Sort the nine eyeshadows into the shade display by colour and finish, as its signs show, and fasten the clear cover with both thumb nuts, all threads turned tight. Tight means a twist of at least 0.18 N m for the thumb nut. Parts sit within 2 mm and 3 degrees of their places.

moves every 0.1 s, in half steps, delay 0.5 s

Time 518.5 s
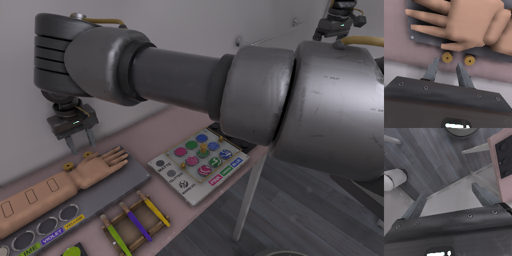C539 R616579446500600500411500454110e674494433 L420624371498600501428500430043e459534326

L503522501
hold
hold
L500500500
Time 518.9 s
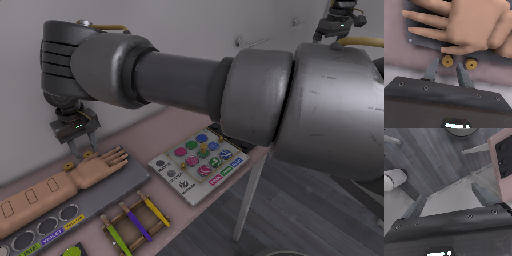C539 R616579446500600500411500454110e674494433 L421629370500600500429500430043e461538328

hold
hold
L500500500500500500476
hold
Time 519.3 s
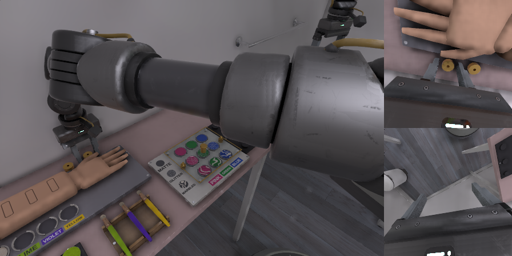C539 R616579446500600500411500454110e674494433 L421632370500600500429500430043e461540328

hold
hold
hold
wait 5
L500488500
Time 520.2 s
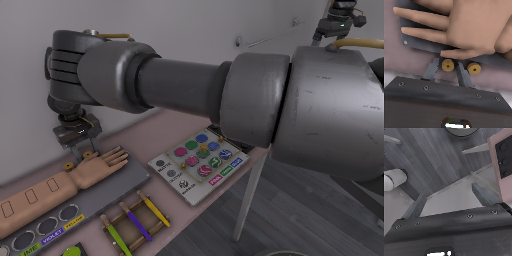C539 R616579446500600500411500454110e674494433 L421632370500600500429500430032e461540329

L500470500
L505446497
L515424493
L533414485e477434443
L558422476500502500500e476434426
L580446466e478442422
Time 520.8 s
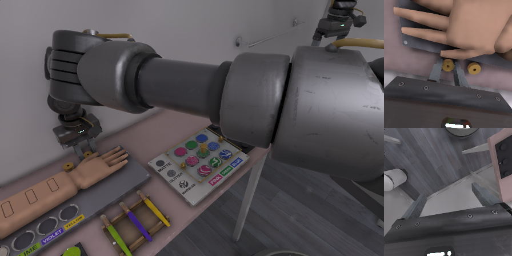C539 R616579446500600500411500454110e674494433 L421631370500600500429500430027e461539328

L593474460499504498500e483458426
L602488464499506498500e488474442
L609502467499508498500e492494456
L609500476499512498500e495502473
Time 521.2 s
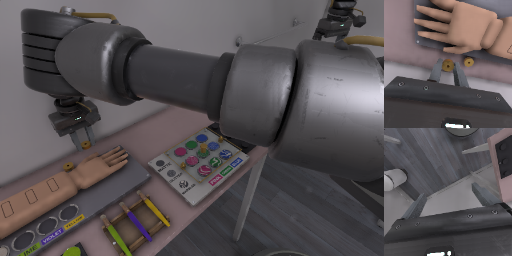C539 R616579446500600500411500454110e674494433 L426616369500600501429500430027e456526317

L609500483499518498500e498498489
L611500491501524497500e502498508
L611500498501526497500e506498525
L611502503499528498500e507498538
